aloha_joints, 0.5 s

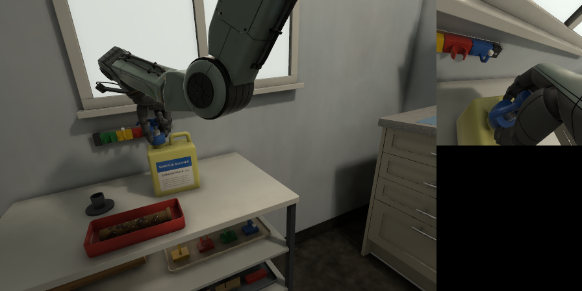R joints -8 27 81 -35 -95 69, 694 -23 216, 0 1 -100, 39 -92 0, 46, tips 20 23 149, 31 89 150, 8 88 150, -13 50 68. Torso joints 814. Camera 2 300 414, 71 -62 -33, -68 -73 -8
[-0.145, 0.464, 1.405, -0.618, -1.659, 1.197, 0.40, 0.020, 0.023, 0.149, 0.031, 0.089, 0.150, 0.008, 0.088, 0.150, -0.013, 0.050, 0.068, 0.814]

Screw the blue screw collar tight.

[-0.159, 0.514, 1.318, -0.656, -1.730, 1.349, 0.27, 0.020, 0.039, 0.146, 0.030, 0.082, 0.149, 0.008, 0.081, 0.148, -0.014, 0.051, 0.067, 0.814]
